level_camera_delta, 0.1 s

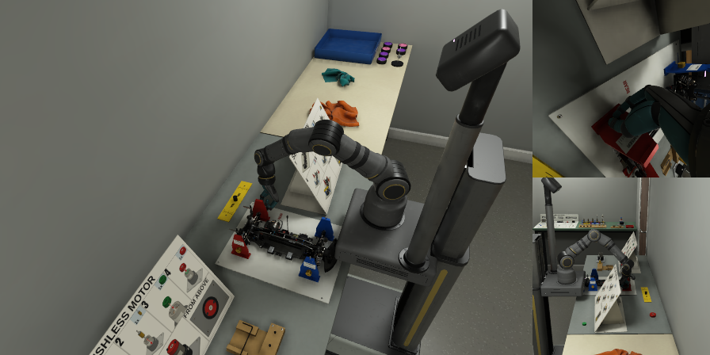R -75 1018 917, -57 79 -22, 80 49 -34, 0, tips 17 31 103, 17 47 104, 5 37 59. Base. Camera 1066, -4 68 73, 100 6 0

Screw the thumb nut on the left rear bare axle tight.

R497500496483500461500t498512495i500487494m500500498 B500500500
